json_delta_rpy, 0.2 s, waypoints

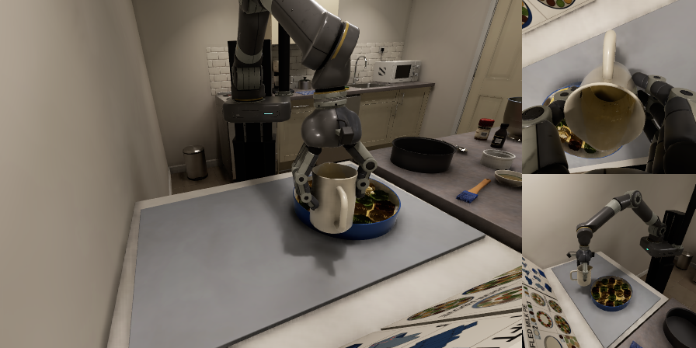R 717 257 171, 9 9 -99, 6 -99 -9, 85, tips 0 -56 176, 30 43 178, 0 52 178, -30 44 178. Base. Camera 1183 153 435, -90 -9 -43, -8 100 -4

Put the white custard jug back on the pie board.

{"arm": {"position": {"x": 20.1, "y": -18.2, "z": 1.1}, "rotation": {"roll": 0.0, "pitch": 0.5, "yaw": -9.0}, "grip": 0.46, "thumb": {"thumb_x": 0.0, "thumb_y": 30.9, "thumb_z": -5.0}, "index": {"index_x": 0.0, "index_y": -15.1, "index_z": -2.7}, "middle": {"middle_x": 0.0, "middle_y": -20.2, "middle_z": -2.1}, "ring": {"ring_x": 0.0, "ring_y": -16.1, "ring_z": -2.0}}}
